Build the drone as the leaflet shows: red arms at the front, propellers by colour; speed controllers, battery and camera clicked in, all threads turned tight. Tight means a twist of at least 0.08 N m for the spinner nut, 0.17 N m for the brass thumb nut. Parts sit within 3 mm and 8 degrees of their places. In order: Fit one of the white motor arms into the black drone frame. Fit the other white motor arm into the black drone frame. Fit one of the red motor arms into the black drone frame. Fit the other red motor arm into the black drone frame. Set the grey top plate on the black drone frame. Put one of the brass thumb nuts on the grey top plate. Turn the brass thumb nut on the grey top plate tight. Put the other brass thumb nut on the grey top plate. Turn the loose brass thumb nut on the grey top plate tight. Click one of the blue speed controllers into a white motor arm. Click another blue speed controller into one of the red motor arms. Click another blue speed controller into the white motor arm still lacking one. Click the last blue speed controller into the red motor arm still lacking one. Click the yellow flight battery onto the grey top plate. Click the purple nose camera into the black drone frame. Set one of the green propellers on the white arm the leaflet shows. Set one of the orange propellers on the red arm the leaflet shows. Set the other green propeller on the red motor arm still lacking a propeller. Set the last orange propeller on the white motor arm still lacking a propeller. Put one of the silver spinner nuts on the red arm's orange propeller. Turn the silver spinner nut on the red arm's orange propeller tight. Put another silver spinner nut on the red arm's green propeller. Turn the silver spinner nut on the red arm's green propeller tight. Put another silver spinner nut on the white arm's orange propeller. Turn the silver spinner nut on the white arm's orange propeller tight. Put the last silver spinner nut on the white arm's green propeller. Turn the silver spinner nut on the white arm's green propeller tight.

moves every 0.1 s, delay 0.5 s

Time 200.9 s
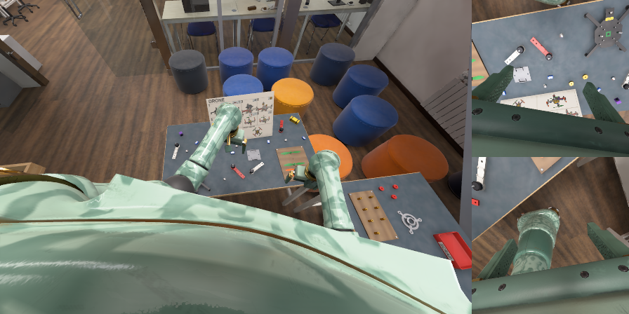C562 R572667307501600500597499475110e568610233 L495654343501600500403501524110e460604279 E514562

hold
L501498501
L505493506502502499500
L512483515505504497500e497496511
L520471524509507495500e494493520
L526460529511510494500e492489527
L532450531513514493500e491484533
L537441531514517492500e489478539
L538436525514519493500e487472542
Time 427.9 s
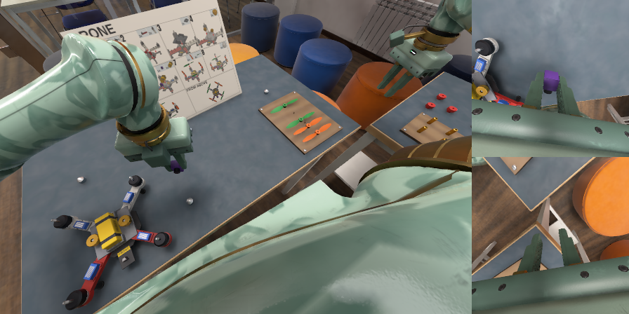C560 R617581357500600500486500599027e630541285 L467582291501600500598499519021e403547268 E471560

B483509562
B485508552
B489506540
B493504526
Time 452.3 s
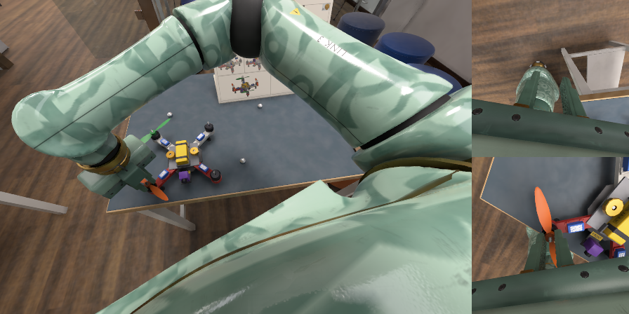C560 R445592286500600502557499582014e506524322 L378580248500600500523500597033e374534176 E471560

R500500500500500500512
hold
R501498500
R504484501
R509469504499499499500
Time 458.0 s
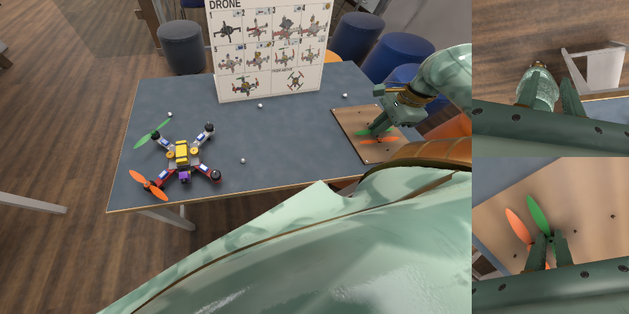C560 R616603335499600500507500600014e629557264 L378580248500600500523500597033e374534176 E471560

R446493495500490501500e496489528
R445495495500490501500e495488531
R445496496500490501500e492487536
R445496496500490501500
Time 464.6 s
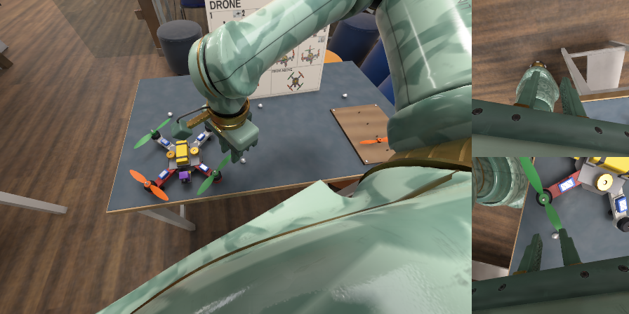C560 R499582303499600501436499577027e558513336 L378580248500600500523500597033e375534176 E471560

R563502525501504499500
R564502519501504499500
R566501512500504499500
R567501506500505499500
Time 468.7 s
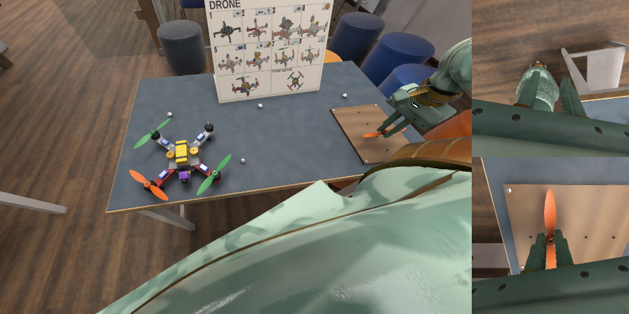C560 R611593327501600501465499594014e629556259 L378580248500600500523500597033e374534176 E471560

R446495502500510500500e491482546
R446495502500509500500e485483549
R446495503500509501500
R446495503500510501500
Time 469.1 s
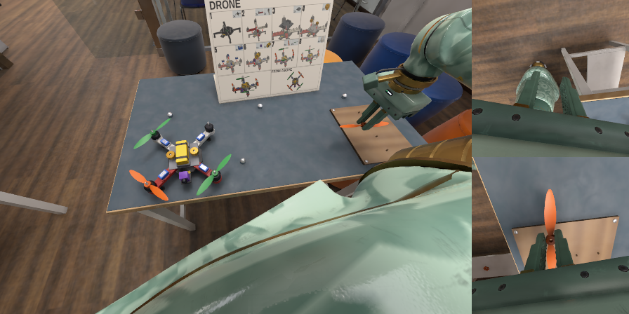C560 R590587328501600501478500598014e631546270 L378580248500600500523500597033e374534176 E471560

R446495503500510501500
R445495503500510501500
R446495503500510501500
R446495503501509501500
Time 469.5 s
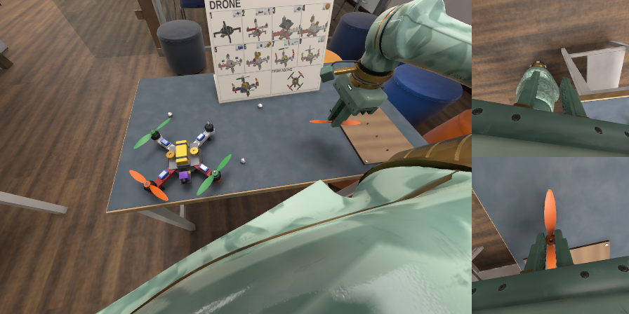C560 R568585329501600501492500600014e627538289 L378580248500600500523500597033e374534176 E471560

R446494503501509501500
R445494504501510501500
R446494504500510501500e448481527
R446495503500510501500e447482522
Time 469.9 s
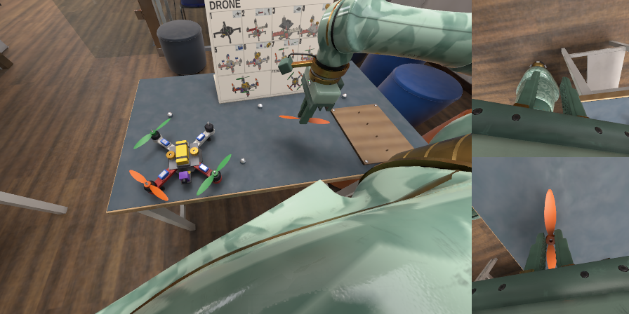C560 R545583331501600500506500600014e614531311 L378580248500600500523500597033e374534176 E471560

R446495503501510501500e446487518
R446496504501510501500
R445498504501509501500
R445500504501509501500
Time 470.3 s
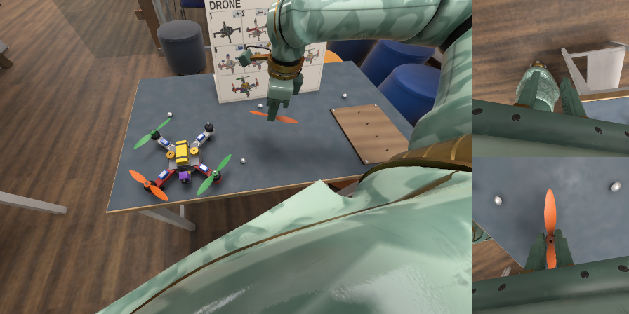C560 R522581332501600501520499598014e594525327 L378580248500600500523500597033e375534176 E471560

R453507503501508501500
R464515503501506501500
R479515503501504501500
R491508502
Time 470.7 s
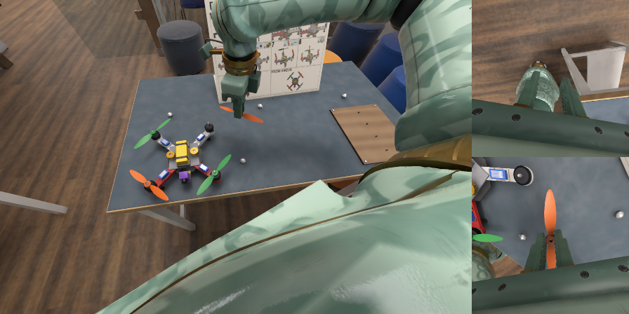C560 R500579333501600501534499594014e571519336 L378581248500600500523500597033e374534176 E471560

hold
hold
hold
hold
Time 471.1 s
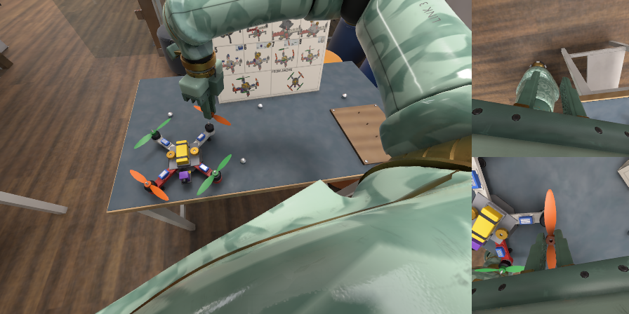C560 R481582334501600501544499590014e552519337 L378581248500600500523500597033e375534176 E471560

hold
R501499501
hold
hold
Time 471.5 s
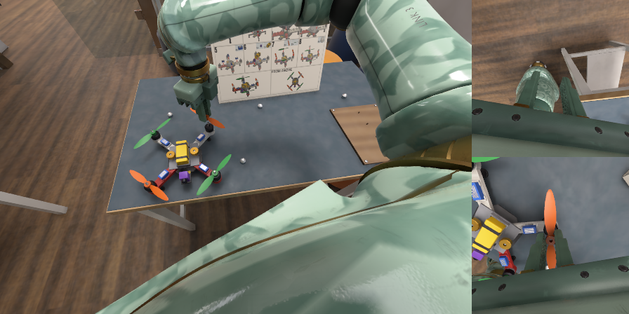C560 R478585335500600502545498589014e549520338 L378581248500600500523500597033e375534176 E471560

hold
R501501499500499500500
R501503498500497500500
R501504498500496500500
R501505498500496500500
R500505498500497500500
R500505499
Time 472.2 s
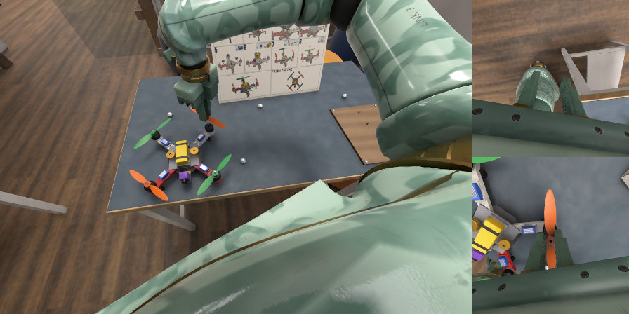C560 R478584335500600502545498589014e550520337 L378581248500600500523500597033e375534176 E471560

R500505499
R501506500
R501506500
R501505500
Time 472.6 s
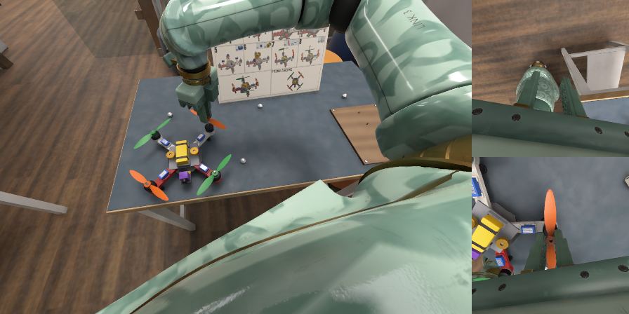C560 R478586334500600502541498591014e550522338 L378581248500600500523500597033e375534176 E471560

R500505499
R500505499
R500506500
R501505500
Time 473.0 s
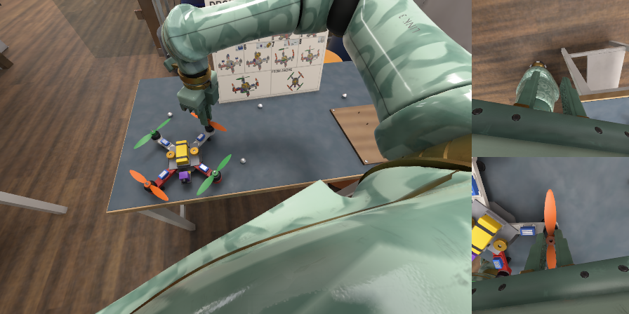C560 R478589334500600502540498592014e550523338 L378581248500600500523500597033e375534176 E471560

R501505500
R500506500
R500507500
R500500500
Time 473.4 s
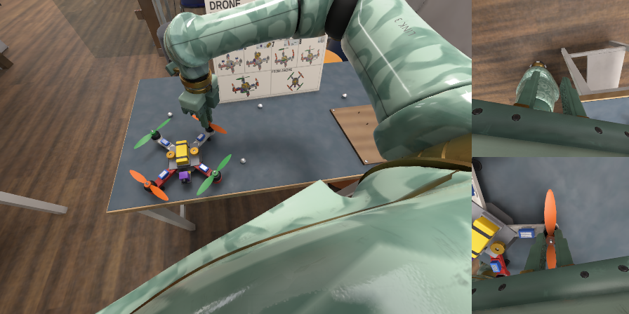C560 R478591334500600502540498592014e549525338 L378581248500600500523500597033e375534176 E471560

hold
hold
hold
hold
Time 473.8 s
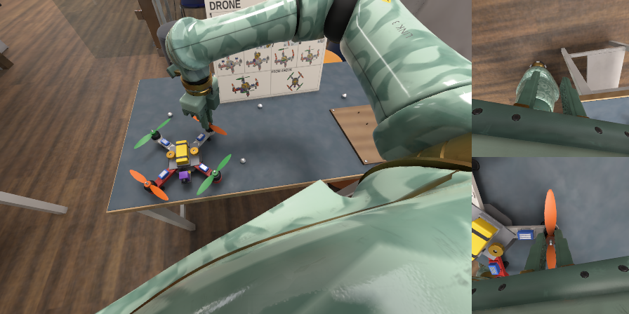C560 R478592335500600502540498592014e549526339 L378581248500600500523500597033e374535176 E471560

hold
R501500499500500500513
hold
hold
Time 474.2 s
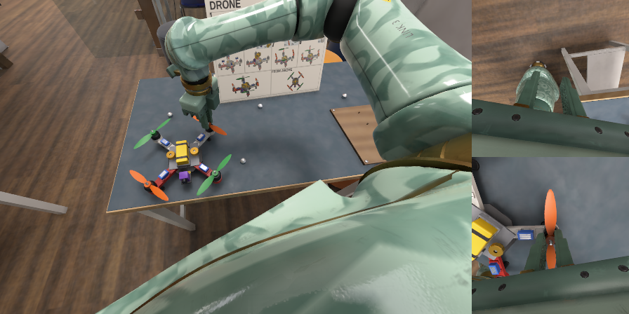C560 R478592334500600502540498592014e549526338 L378581248500600500523500597033e375534176 E471560

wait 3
R501492500
R502478501
R514470505500499500506
R535473513
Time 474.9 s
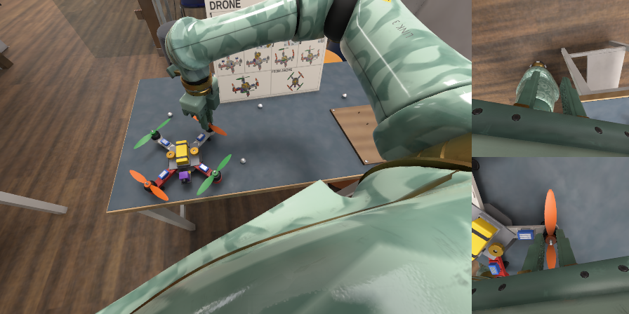C560 R478592334500600502540498592027e549526338 L378581248500600500523500597033e375534176 E471560

R552483519500498500500
R560493522500498500500
R562499523499498500500
R563502523499498500500
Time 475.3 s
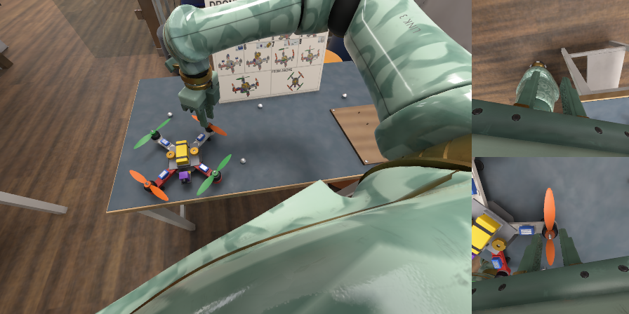C560 R479587334500600502540498592033e550523338 L378581248500600500523500597033e375534176 E471560

R563503523500497499500
R563503523500497499500
R563503523
R564504523500498499500
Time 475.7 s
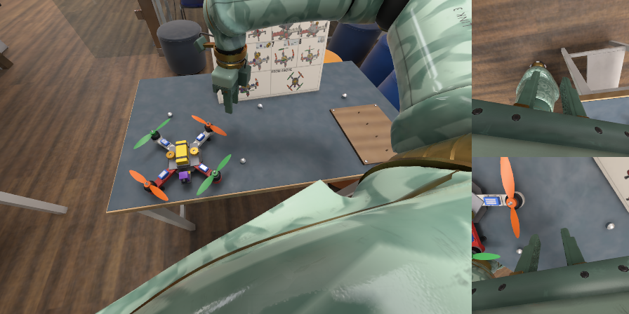C560 R501581342500600502537499593033e569521336 L378581248500600500523500597033e374534176 E471560

R563504523500498499500
R563504524500498500500
R563504524501498500500
R563504524501497499500
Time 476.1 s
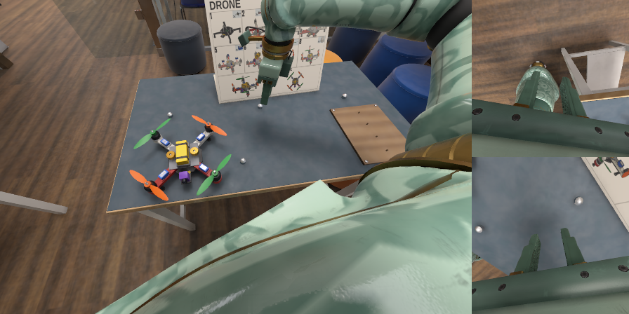C560 R527582352499600501534500594033e593525328 L378581248500600500523500597033e375534176 E471560

R563503523
R563503523500498499500
R563504523500498499500
R563505524500498499500
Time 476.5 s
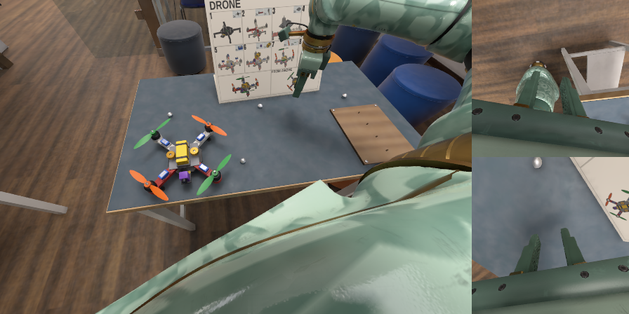C560 R553584362499600500531500595033e608530317 L378581248500600500523500597033e375534176 E471560

R561509523501498499500
R558515522501498500500
R549520518501498499500
R532524512
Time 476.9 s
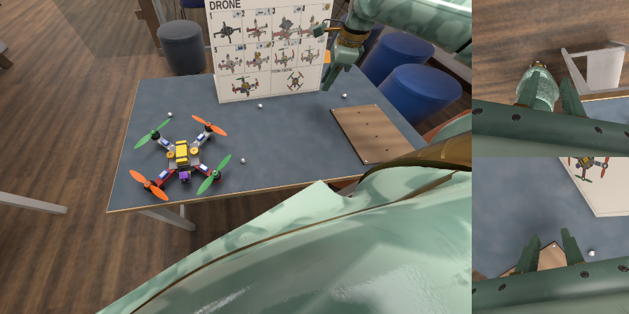C560 R579585371499600500528500596033e616533309 L378581248500600500523500597033e375534176 E471560

R516521507501499499500
R506511503
hold
hold
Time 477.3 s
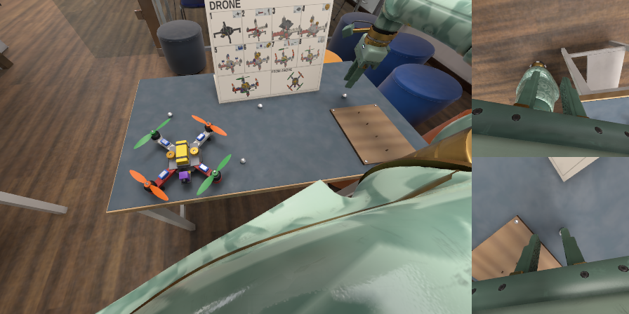C560 R604590380499600500525501597033e616534308 L378580248500600500523500597033e374534176 E471560

hold
R500500500
hold
R500500499
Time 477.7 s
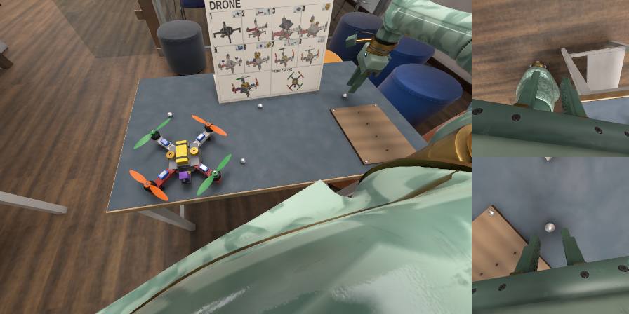C560 R610597383499600500524500597033e615535310 L378580248500600500523500597033e374534176 E471560

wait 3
R499509500
R498518500
R499520500
R500517500
R500512499
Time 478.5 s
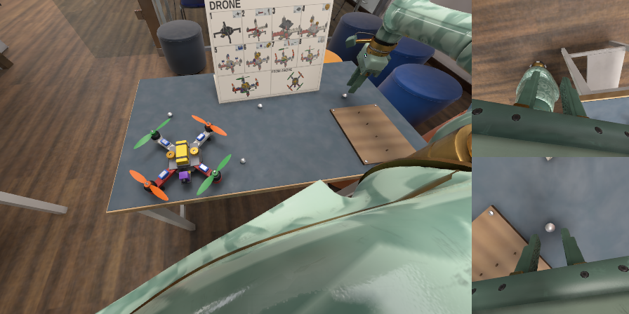C560 R610597382500600501524500597033e615535310 L378581248500600500523500597033e374534176 E471560

R500508499
hold
R501501500
hold
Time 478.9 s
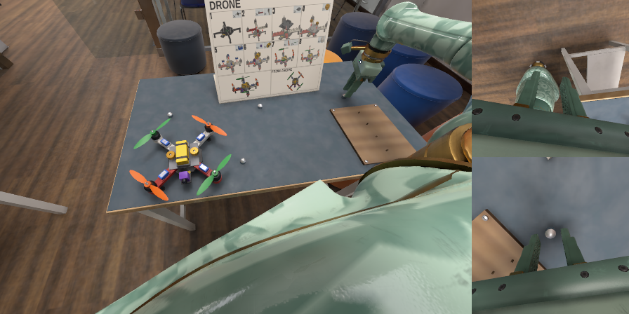C560 R610603383500600500524500597033e614536311 L378581248500600500523500597033e374534176 E471560

R500500500500500500475
hold
hold
hold
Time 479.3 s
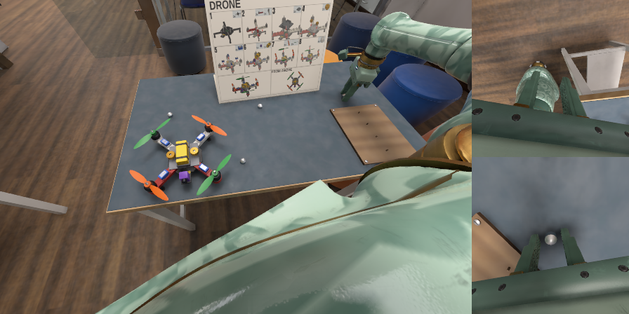C560 R610607382500600500524500597033e614537311 L378581248500600500523500597033e374534176 E471560

hold
hold
R497483498500497500500
R492467495500491500500
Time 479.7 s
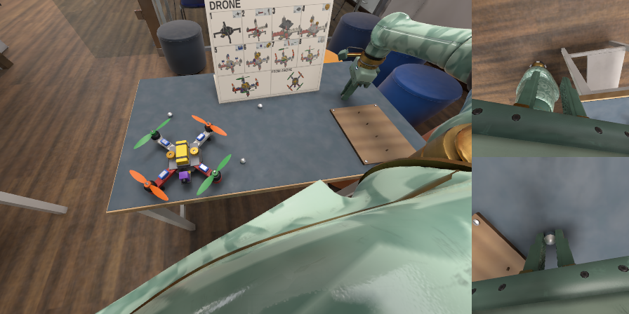C560 R610607383500600500524500597016e614537312 L378581248500600500523500597033e374534176 E471560

R477462485500479500500
R460467475499467500500
R449475469499461500500
R443484466499459500500
R441491464499459500500
R440494463499459501500
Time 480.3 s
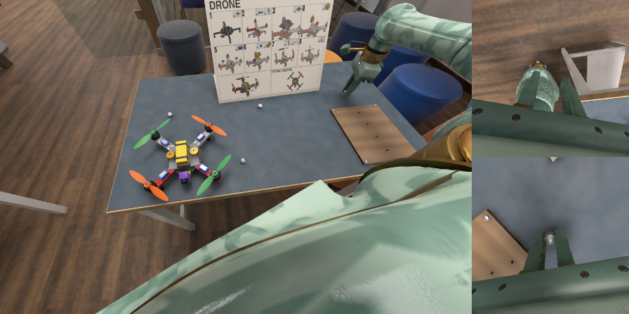C560 R608600382500600501518499598016e615536310 L378580248500600500523500597033e374534176 E471560

R441495464498459501500
R440495464498459501500
R440495464499459500500
R439495463499459501500e482496524
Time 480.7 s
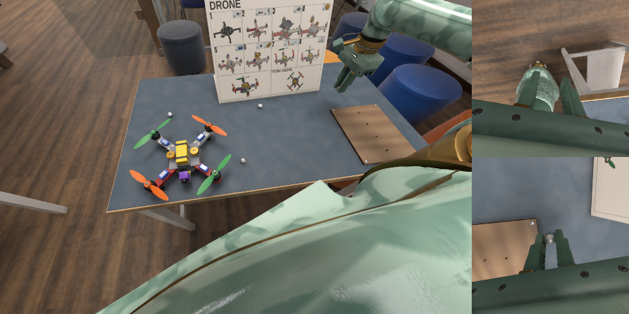C560 R589589370501600501467499594016e619534304 L378581248500600500523500597033e374534176 E471560

R440495463499459501500
R440494463499459501500
R440495463499459500500
R440495464499459500500
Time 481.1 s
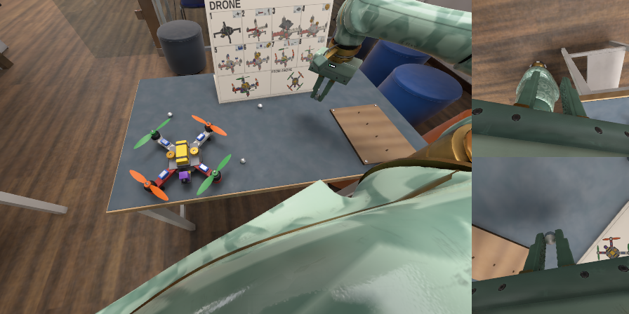C560 R564587356501600501420500560016e617534307 L378581248500600500523500597033e374534176 E471560

R440495463499459501500
R440494463499459501500
R440494463499459501500
R440495463499459501500
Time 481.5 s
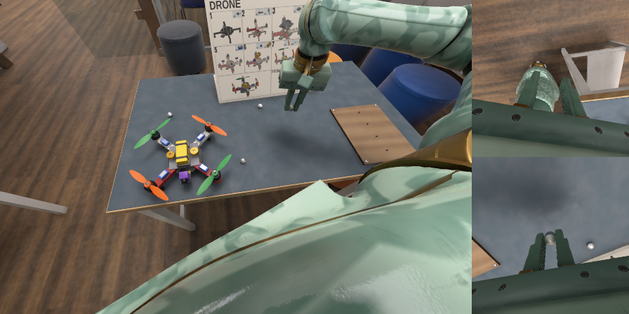C560 R539585341501600501400501505016e607532318 L378580248500600500523500597033e374534176 E471560

R440495463499459501500
R440495463499459500500
R440495463499459501500
R440495463499459501500
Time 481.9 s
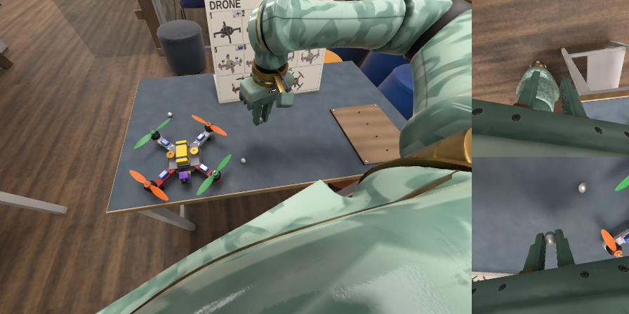C560 R514582326501600502415502448016e586531332 L378580248500600500523500597033e374534176 E471560

R440495462499459501500
R441496462499460501500
R442500463499460501500
R445505466499463501500
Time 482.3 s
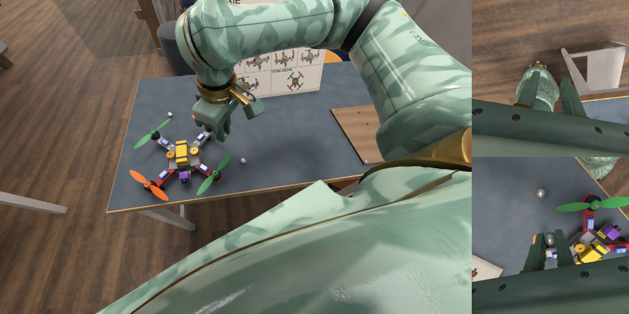C560 R489580312501600502458502409016e555531339 L378580248500600500523500597033e374534176 E471560

R458512474500473501500
R473517482500483501500
R488513491
hold
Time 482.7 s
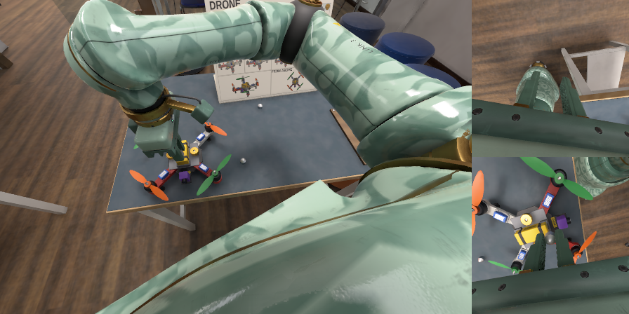C560 R464578297501600502516502401016e525534333 L378580248500600500523500597033e375534176 E471560

R500501499
R500500499500499500500
hold
hold
